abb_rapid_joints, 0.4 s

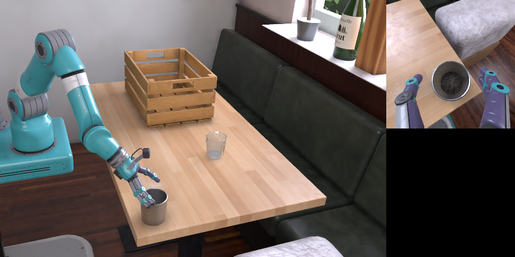R joints 62 33 118 106 31 -61, 364 -380 862, 63 -33 -70, -46 -89 0, 100, tips 0 -58 122, 10 57 123, -10 57 123. Torso joints 495. Camera 76 -1326 1600, 34 81 -47, 93 -36 6
MoveAbsJ [62.2,33.4,118.2,106.2,30.8,-60.6], vmax, fine, tool0;
g_MoveTo 100.3;
Set_thumb [0.0,-57.7,122.5];
Set_index [9.7,56.9,123.4];
Set_middle [-9.7,56.9,123.4];
Set_torso [494.5];

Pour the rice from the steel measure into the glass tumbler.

MoveAbsJ [61.9,41.2,117.8,117.4,35.0,-75.4], vmax, fine, tool0;
g_MoveTo 86.6;
Set_thumb [0.0,-46.5,125.0];
Set_index [9.7,47.2,125.8];
Set_middle [-9.7,47.2,125.8];
